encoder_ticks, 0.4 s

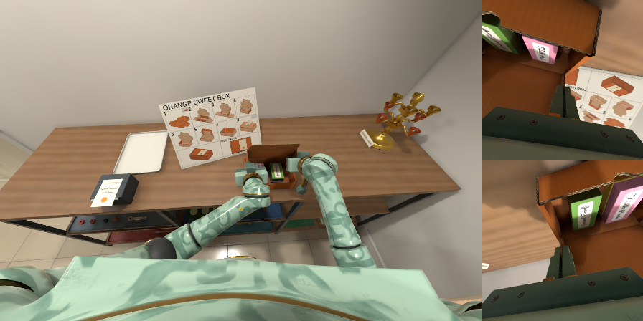R joints 8 8 -12 107 24 -80 34, 505 -202 118, 67 5 -74, -6 100 1, 2. L joints 18 -3 -55 85 -20 -83 96, 484 -12 114, 86 11 -50, -14 99 -2, 2. Torso joints 430. Base. Head 2 54. Camera 111 3 658, 59 2 -81, 3 -100 0
2134,2136,1912,3267,2324,1136,2438,2,2257,2013,1421,3018,1816,1098,3135,2,430,0,0,2048,2071,2662

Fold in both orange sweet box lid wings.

2067,2169,1894,3276,2234,1326,2419,0,2246,2022,1372,2958,1675,1131,3252,0,430,0,0,2048,2069,2662
